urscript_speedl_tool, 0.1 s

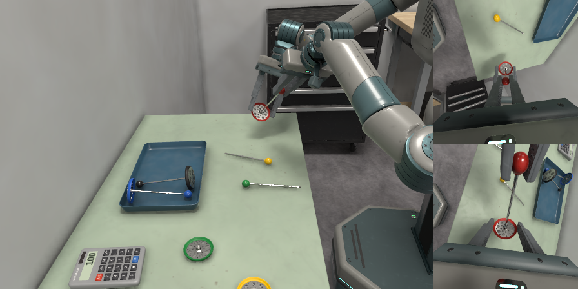R 113 509 1036, -38 87 -30, -91 -41 -2, 66. L 160 409 953, -34 72 60, -94 -32 -15, 20. Camera 609, -4 52 85, 100 7 0

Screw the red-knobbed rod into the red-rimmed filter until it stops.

speedl(in_tool([0.000, 0.000, 0.000, 0.02, 0.02, -0.04]), a=5) # right
rq_move(143) # right
speedl(in_tool([0.005, -0.006, -0.003, 0.02, -0.04, 2.19]), a=5) # left
rq_move(255) # left
